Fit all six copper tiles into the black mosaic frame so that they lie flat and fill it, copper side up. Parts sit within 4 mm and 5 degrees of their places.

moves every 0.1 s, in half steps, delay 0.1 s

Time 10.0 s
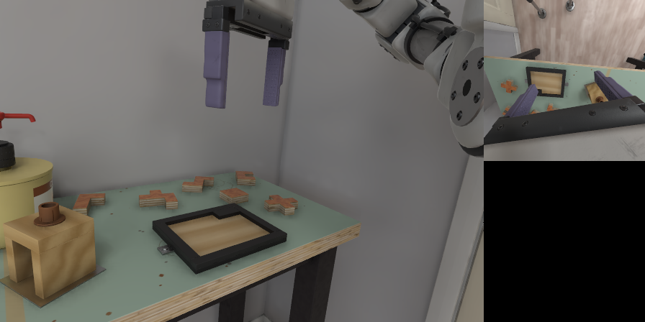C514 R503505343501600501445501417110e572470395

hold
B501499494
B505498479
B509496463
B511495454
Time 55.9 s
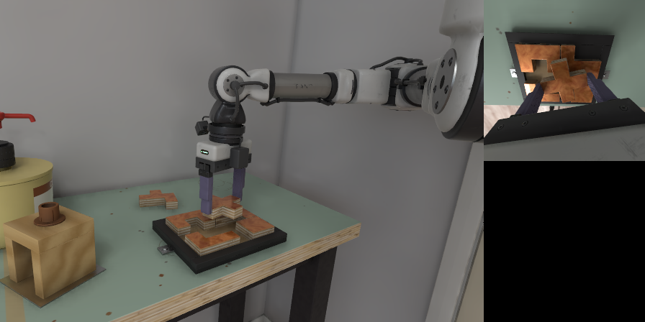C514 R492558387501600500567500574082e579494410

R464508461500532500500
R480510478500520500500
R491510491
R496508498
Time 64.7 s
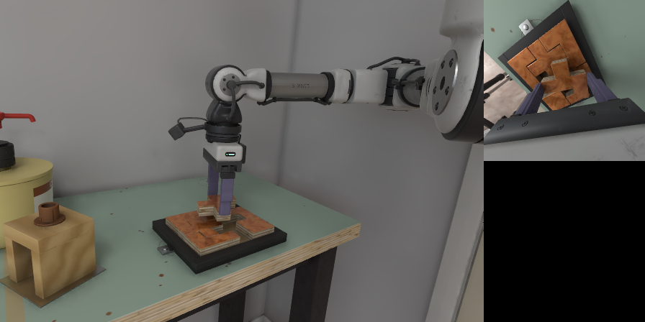C514 R496558389500600500456500590082e585494409

R530504477498470499500
R516504486498482499500
R508506493500492500500
R503508499500498500500
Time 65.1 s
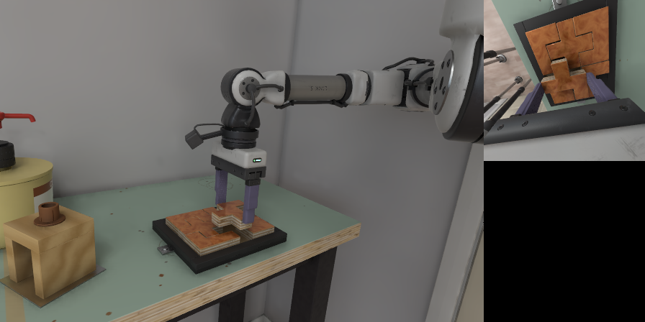C514 R501559384500600499439501579082e588494408

hold
hold
hold
R498502499
R499504497502500501500
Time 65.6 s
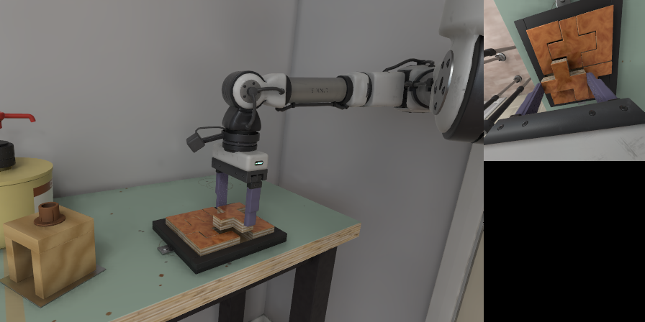C514 R501560384500600499438501579082e588494408

R499506497
R500508500
R500510500
R500512500
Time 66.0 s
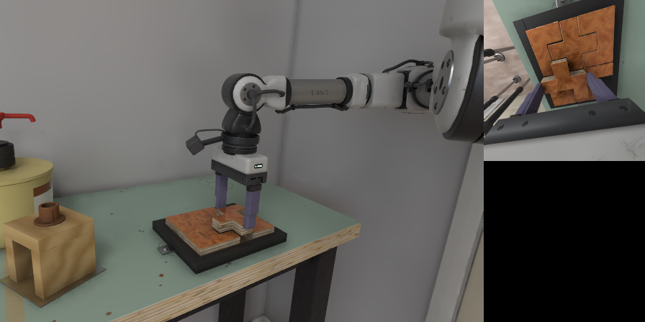C514 R501562384500600500438500579082e588495408

R500510500
R500510500
R500510500
R500510500
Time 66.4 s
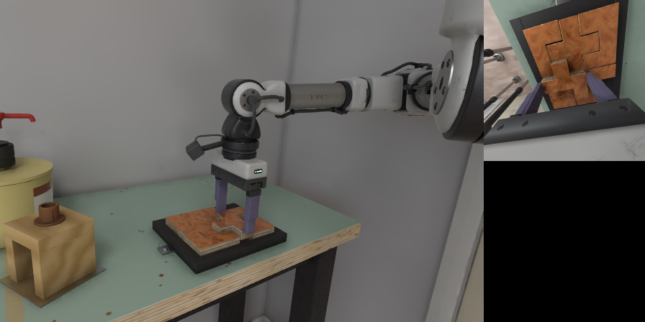C514 R501564384500600500438500579082e588496408

R500508500
hold
hold
R500502500500500500510
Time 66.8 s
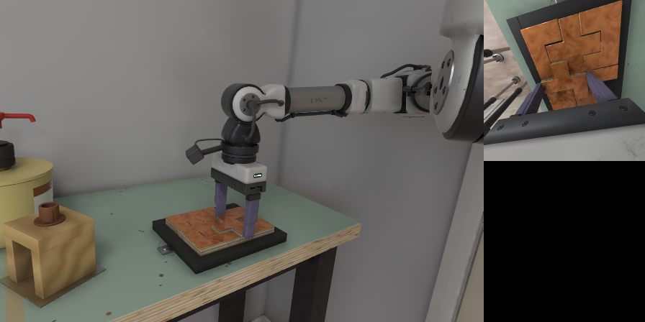C514 R501565384500600500438500579082e588497408

R500502500500500500509
hold
hold
hold
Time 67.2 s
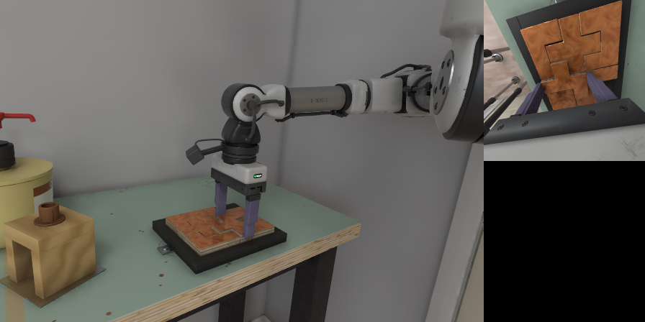C514 R501565384500600500438500579092e588496408

hold
hold
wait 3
R500486500
R500468500498500499519
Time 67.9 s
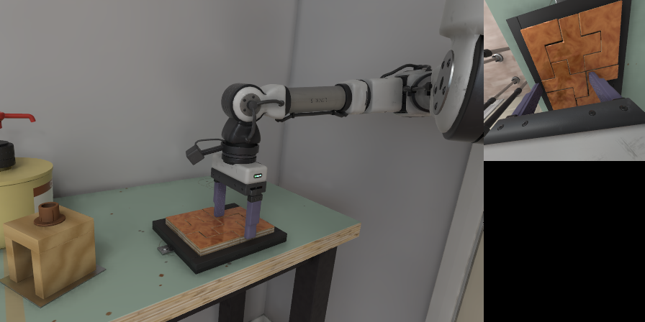C514 R501564384500600500438500579091e588496408

R500438500
R500412500e505460498
R501408498e504458497
R500418496e501466498
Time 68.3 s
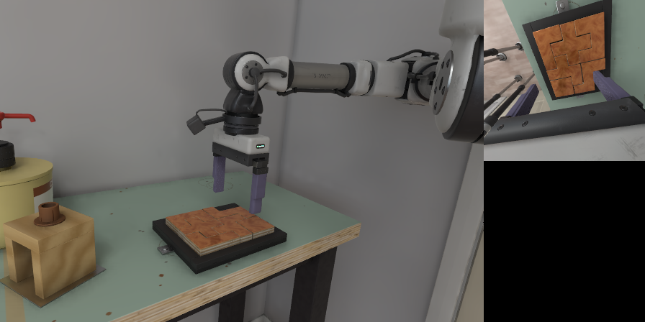C514 R501550384500600500438500579110e589490408

R502442496e499474497
R504468497
R503488499
R501496498
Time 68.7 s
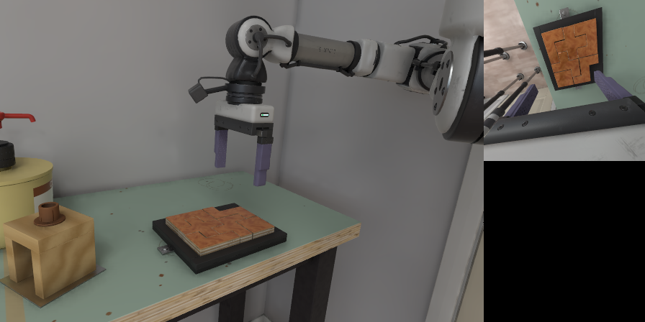C514 R502539383500600500438500579110e589484407

hold
hold
hold
hold
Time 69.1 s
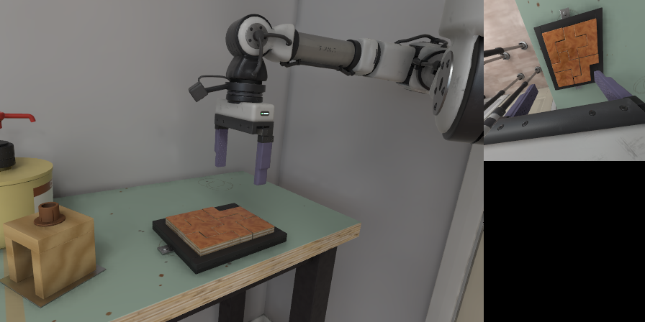C514 R502539383500600500438500579110e589484407

hold
hold
hold
hold
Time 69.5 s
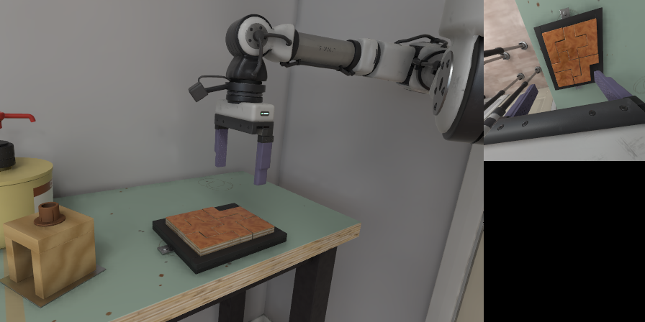C514 R502539383500600500438500579110e589484407

done
